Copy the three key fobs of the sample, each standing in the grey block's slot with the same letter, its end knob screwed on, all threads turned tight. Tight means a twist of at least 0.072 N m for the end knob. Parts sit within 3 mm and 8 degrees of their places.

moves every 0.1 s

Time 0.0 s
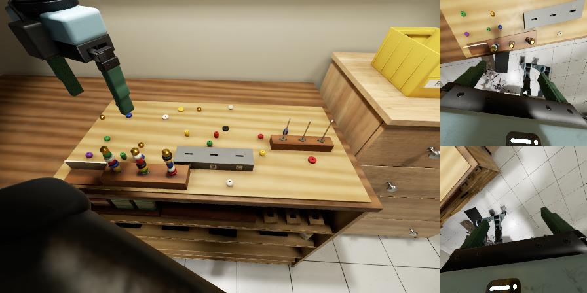C547 R617545254500600500590500456110e621495178 L451544318500600499590500456110e381494286

hold
B504500506
B515502521
B526503537
B531504543
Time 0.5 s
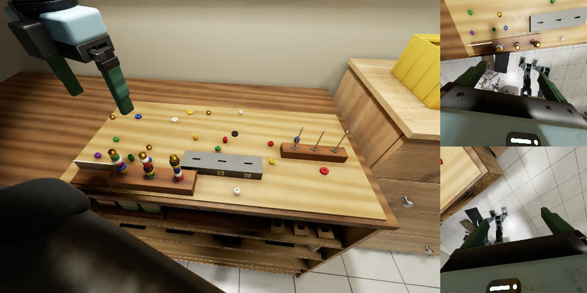C547 R617545255500600500590500456110e622496179 L451544319500600500590500456110e381495287

B527503537
B515502521
hold
B499500501
B500500502
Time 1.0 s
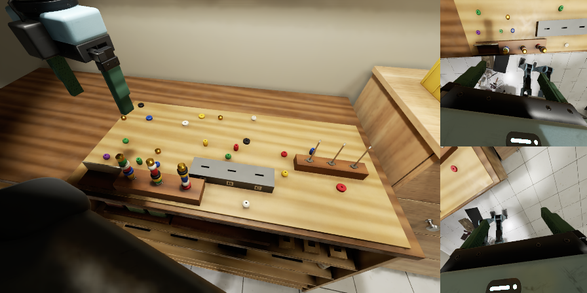C547 R617545254500600500590500456110e622495178 L451544318500600499590500456110e381495287

B503500504
B505500506
B506500508
B506501509
B507501510
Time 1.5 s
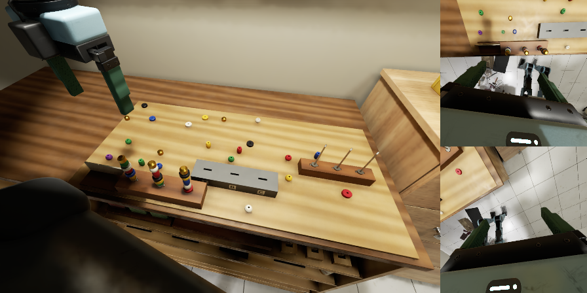C547 R617545254500600500590500456110e621495177 L451544318500600499590500456110e381494286

B508501511
B509501512
B509501513
B509501514
B510501514
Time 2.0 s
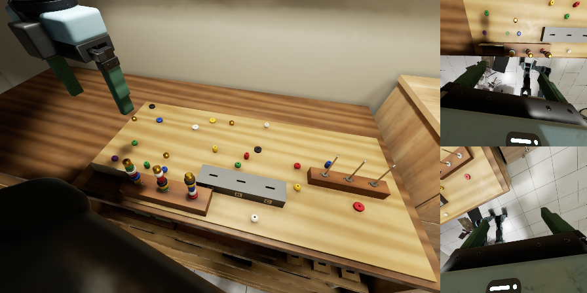C547 R617545254500600500590500456110e621495177 L451544318500600499590500456110e381494286

B510501514
B511501515
B511501516
B511501515
B510501515
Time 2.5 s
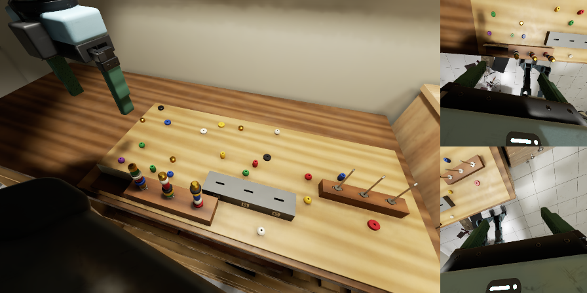C547 R617545254500600500590500456110e621495176 L451544318500600499590500456110e381494286

B510501515
B510501515
B510501514
B510501513
B509501512
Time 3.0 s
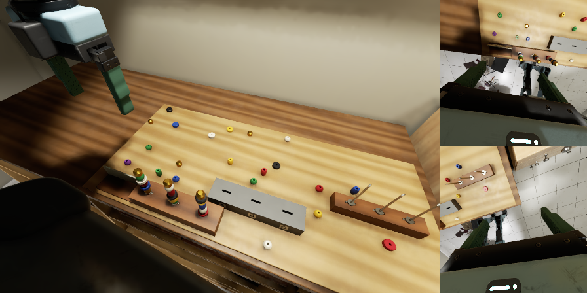C547 R617545254500600500590500456110e621495177 L451544318500600499590500456110e381494286

B508501512
B507501511
B506500509
B506500508
B505500507
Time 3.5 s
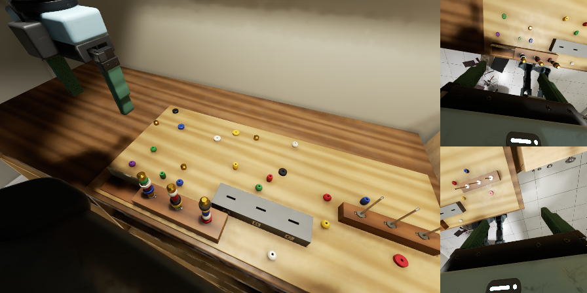C547 R617545254500600500590500456110e622495178 L451544318500600499590500456110e381494286

B504501506
B503501504
hold
hold
B501500501
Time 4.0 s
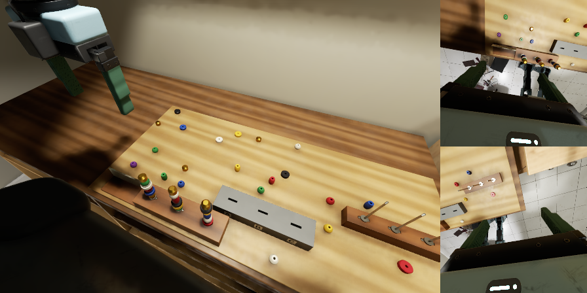C547 R617545254500600500590500456110e621495178 L451544318500600499590500456110e381494286

B502500502
B502500504
B503500505
B504500506
B505500506
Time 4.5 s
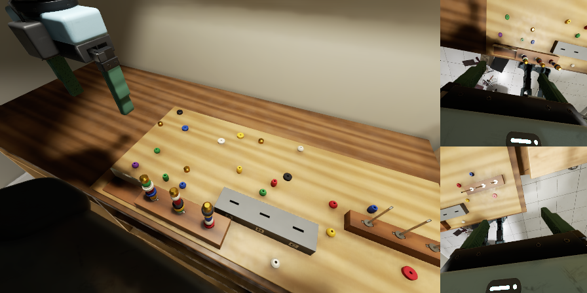C547 R617545254500600500590500456110e621495177 L451544318500600499590500456110e381494286

B505500507
B505501507
B504501507
B504501506
B504500505
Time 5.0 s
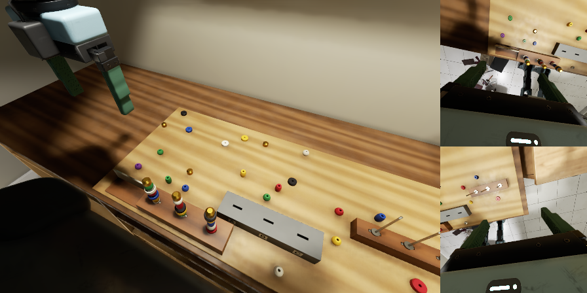C547 R617545254500600500590500456110e621495177 L451544318500600499590500456110e381494286

B503500504
B502500504
hold
hold
hold
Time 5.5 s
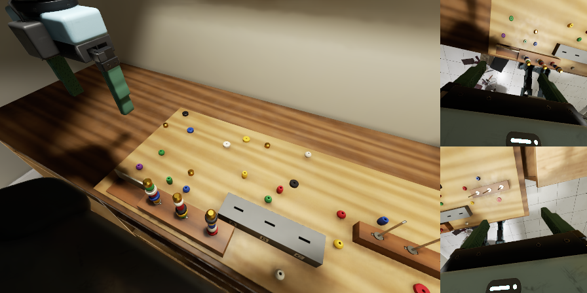C547 R617545254500600500590500456110e622495178 L451544318500600499590500456110e381494286

hold
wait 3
R501500498500501500500
R503500495500502500500
R505500493500503500500
R507501490501504501500e500504489
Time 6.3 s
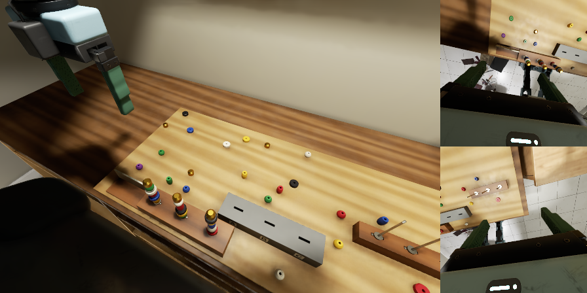C547 R618545253500600500589500454110e622496176 L451544318500600499590500456110e381494286

R508502488501505501500e500505486
R508502486501506501500e501508485
R509503484501507501500e502511484
R509505483501507502500e502513482
R508506482501507503500e502515482
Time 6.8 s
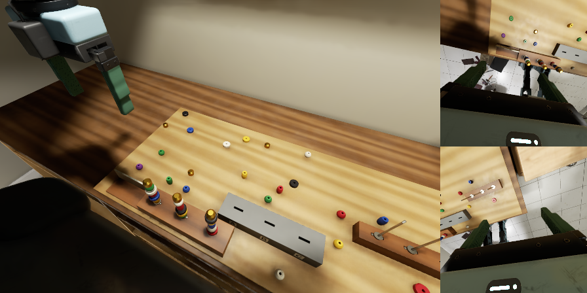C547 R623546246498600502584503445110e623502167 L451544318500600499590500456110e381494286

R507508482501508503500e502517482
R505510483501508503500e502519482
R503512484501507504500e503522484
R502513485501507505500e503523486
R500515488501506505500e504526488
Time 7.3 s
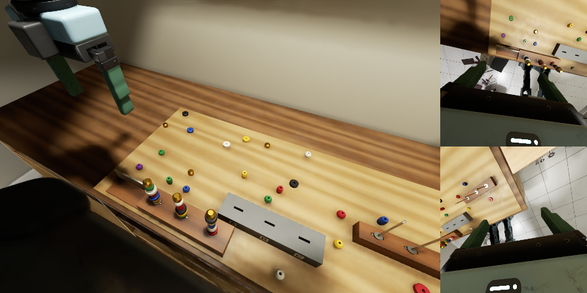C547 R625552236491599506574511433110e624513158 L451544318500600499590500456110e381494286

R496516491501505505500e505529492
R494517495500504506500
R491517498500502506500e506529500
R488517502501501505500e507532504
R486516506501500505500e507530507
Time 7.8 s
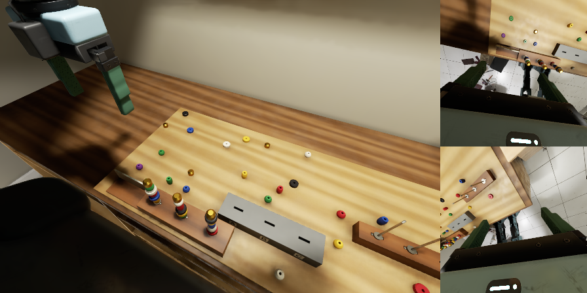C547 R622560234482598508568518429110e627530156 L451544318500600499590500456110e381494286

R484515508500498504500
R483514511499497503500e508527516 Le500501500
R481510514500496502500
R478508516500495502500e508523525
R478507517499494501500e508518527
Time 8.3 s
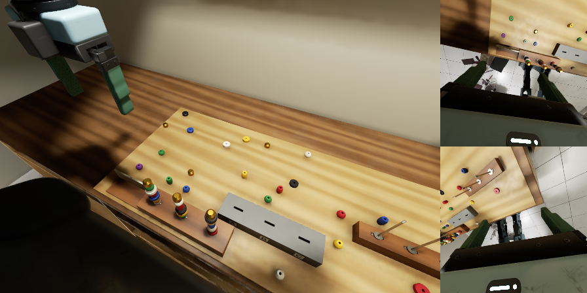C547 R612567240476597507571523433110e631543165 L451544318500600499590500456110e381494286

R479504516499494499500e506513529
R479501516500494497500e505508530
R480501515500494497500e504504528
R481500514499493496500e504503529
R482497513499493495500e503499529
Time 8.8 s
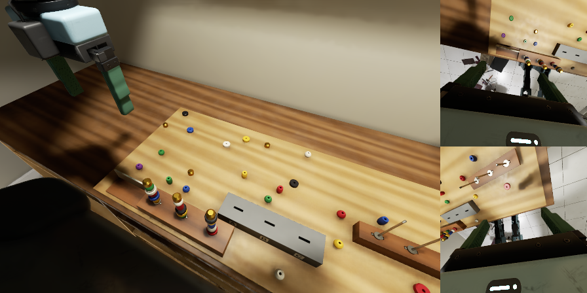C547 R601568248480598503579518442110e634547181 L451544318500600499590500456110e381494286

R483496512500494495500e502496526
R485497511500495494500e501495525
R487496509499495494500e501493523
R488496508500495494500e500493521
R490496507500496494500e500492517
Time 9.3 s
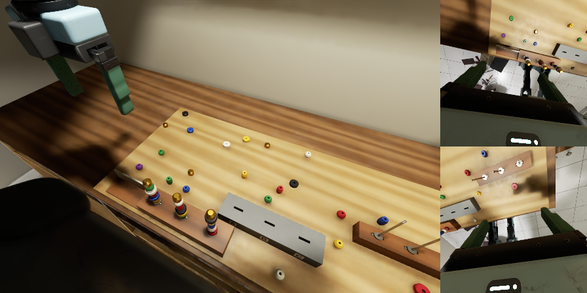C547 R593566254491600500586508450110e634544194 L451544318500600499590500456110e381494286

R492496506500496495500e499492516
R494497504500497496500e499494512
R495498503500498496500e499494510
R496497503500499497500e499493508
R497498502500499498500
